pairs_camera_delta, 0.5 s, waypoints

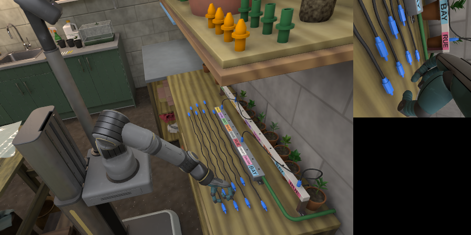R 182 323 815, 19 98 9, 98 -20 5, 10, tips 14 23 90, 14 56 91, 5 37 62. Base. Camera 814, -13 -79 -60

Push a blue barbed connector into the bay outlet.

position x=+5 y=+35 z=+26 rotation rx=-0.2 ry=+0.0 rz=-0.6 grip=+1 thumb thumb_x=-1 thumb_y=+0 thumb_z=+0 index index_x=+0 index_y=+0 index_z=+0 middle middle_x=+0 middle_y=+0 middle_z=-1
